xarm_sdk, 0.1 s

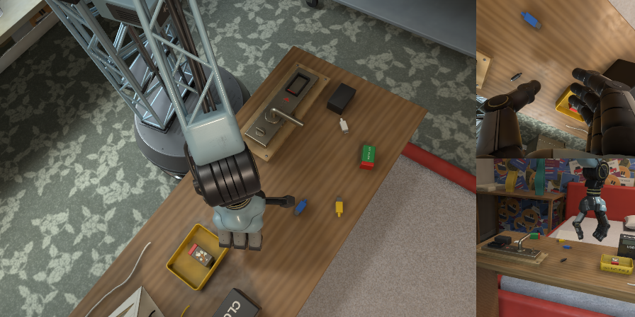R 599 -484 893, 0 -1 -100, 32 -95 1, 56, tips 0 -41 176, 30 39 178, 0 39 178, -30 39 178. Camera 742 -608 1626, -27 31 -91, 90 42 -13
arm.set_servo_cartesian([598.6, -483.5, 892.7, 179.6, 0.3, 18.7])
arm.set_gripper_position(314)
arm.move_thumb(0.0, -40.8, 175.8)
arm.move_index(30.3, 38.7, 178.3)
arm.move_middle(0.0, 38.7, 178.1)
arm.move_ring(-30.3, 38.9, 178.4)

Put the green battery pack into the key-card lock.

arm.set_servo_cartesian([632.3, -437.6, 897.6, 179.8, 0.0, 32.8])
arm.set_gripper_position(315)
arm.move_thumb(0.0, -41.5, 175.8)
arm.move_index(30.3, 38.8, 178.3)
arm.move_middle(0.0, 38.8, 178.0)
arm.move_ring(-30.3, 39.0, 178.3)
